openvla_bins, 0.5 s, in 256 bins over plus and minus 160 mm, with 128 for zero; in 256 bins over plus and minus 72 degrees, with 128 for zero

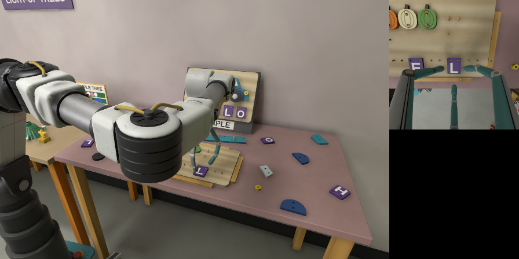R 18 119 809, 1 88 47, 63 36 -69, 59, tips 0 -36 200, 31 18 199, -30 18 199. Base. Camera 546, -1 -88 -47

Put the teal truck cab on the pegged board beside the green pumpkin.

128 124 126 128 128 128 87 128 128 128 128 128 128 128 128 128 128 128 128
